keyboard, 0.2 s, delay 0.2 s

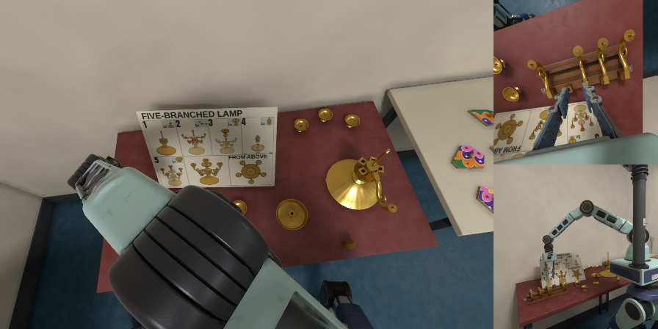R -295 674 177, 1 100 5, -99 1 -11, 32. Base. Camera 814, -4 90 43, 100 4 0

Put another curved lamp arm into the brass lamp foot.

> a2 f9 s1
